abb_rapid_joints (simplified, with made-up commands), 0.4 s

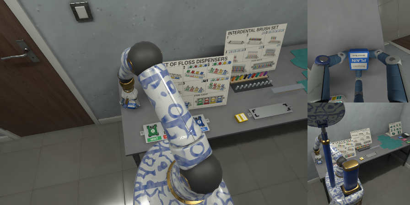R joints -21 54 0 92 -1 33 -20, 531 183 17, 1 0 -100, 74 67 1, 52, tips 0 -34 146, 30 17 146, -29 17 146. Torso joints 566. Base. Head -10 57. Camera 10 139 798, 54 -10 -83, -17 -98 0
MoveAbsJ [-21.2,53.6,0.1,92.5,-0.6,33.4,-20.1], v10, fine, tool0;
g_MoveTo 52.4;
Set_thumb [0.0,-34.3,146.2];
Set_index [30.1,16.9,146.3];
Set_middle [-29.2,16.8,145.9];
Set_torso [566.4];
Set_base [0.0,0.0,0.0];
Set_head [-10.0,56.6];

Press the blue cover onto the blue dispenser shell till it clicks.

MoveAbsJ [-20.8,47.9,0.4,95.6,-0.8,35.9,-20.7], v100, fine, tool0;
g_MoveTo 37.8;
Set_thumb [0.0,-26.6,143.9];
Set_index [19.5,10.2,143.1];
Set_middle [-18.8,10.9,142.9];
Set_base [-0.2,0.2,0.0];
